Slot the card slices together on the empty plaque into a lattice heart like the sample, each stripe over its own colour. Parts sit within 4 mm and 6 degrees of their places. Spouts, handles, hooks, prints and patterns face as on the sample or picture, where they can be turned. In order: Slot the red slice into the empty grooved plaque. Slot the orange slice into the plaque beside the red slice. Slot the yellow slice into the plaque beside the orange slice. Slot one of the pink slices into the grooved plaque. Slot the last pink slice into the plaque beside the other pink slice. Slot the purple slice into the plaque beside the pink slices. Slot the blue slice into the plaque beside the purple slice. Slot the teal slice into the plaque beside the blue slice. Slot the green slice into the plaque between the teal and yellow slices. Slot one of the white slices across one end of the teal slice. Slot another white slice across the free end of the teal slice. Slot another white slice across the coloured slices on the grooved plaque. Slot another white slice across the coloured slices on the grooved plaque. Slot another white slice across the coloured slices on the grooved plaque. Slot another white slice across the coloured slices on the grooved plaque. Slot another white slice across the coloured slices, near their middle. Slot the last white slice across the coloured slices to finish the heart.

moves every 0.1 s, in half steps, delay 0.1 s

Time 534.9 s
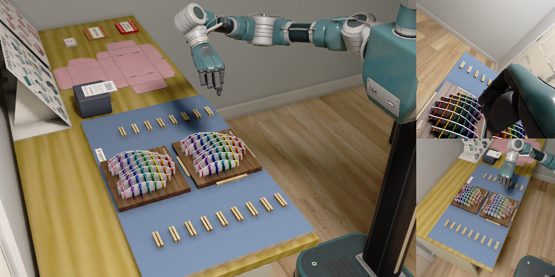C535 R508675554512598485541481411000t521544580i518548625m506543574r490540566l478539560e546662630

Rt497481538i500531504m499512532r499502526l501498514
Rt495458541i503548500m498541547r497529551l499510538
Rt495448525m498554538r496557549l494543546
Rt497463507i503524497m499545518r498558528l493564528
Rt499481498i502514496m500524502r500541505l495554505
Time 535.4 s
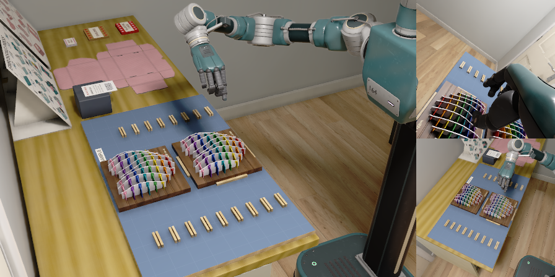C535 R508675554512598485541481411062t516508625i519592628m504578623r488564617l476548599e546662630

Rt500492498m500513499r501518498l500523495
Rr500509499l501509495
hold
hold
hold
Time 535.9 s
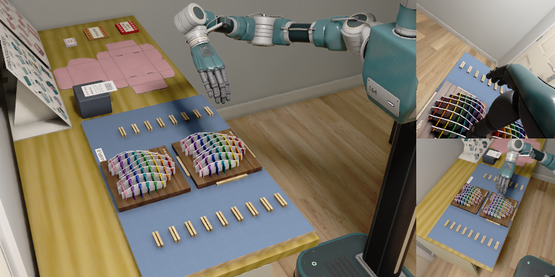C535 R508675554512598485541481411096t515488623i521606624m504606625r487607622l472603603e546662630

Rl500501500
hold
hold
hold
hold
hold
